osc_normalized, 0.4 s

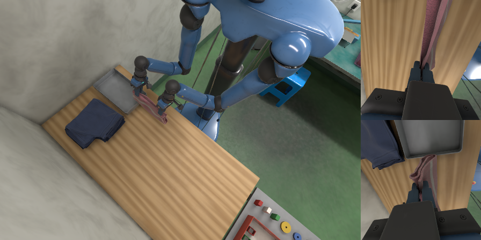R 408 -313 208, 34 4 -94, -94 -1 -34, 11. L 407 -121 208, 35 -6 -94, -94 0 -35, 8. Base. Camera 706 183 1178, -32 -18 -93, -64 76 8

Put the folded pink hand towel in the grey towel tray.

[0.000, 0.000, 0.000, 0.000, 0.000, 0.000, 0.87, 0.000, 0.000, 0.000, 0.000, 0.000, 0.000, 0.86, -0.071, -0.579, -0.002]
